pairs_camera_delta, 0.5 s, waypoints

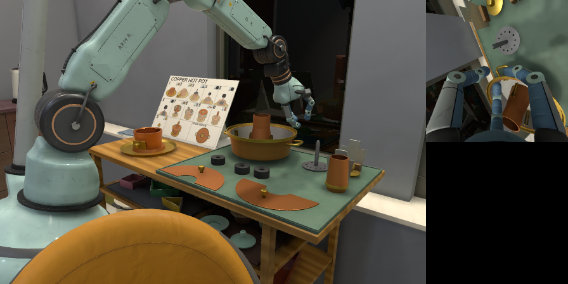R 278 -72 1034, 46 76 46, -89 39 24, 30, tips 0 -23 147, 19 11 147, -20 11 146. Base. Camera 389, -1 -96 -28

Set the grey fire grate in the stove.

position x=+60 y=+34 z=-1 rotation rx=+0.7 ry=+0.2 rz=+1.2 grip=+1 thumb thumb_x=+0 thumb_y=+0 thumb_z=+0 index index_x=+0 index_y=+0 index_z=+0 middle middle_x=+0 middle_y=+0 middle_z=+0 | base forward=+0 left=+0 turn_left=+0.0
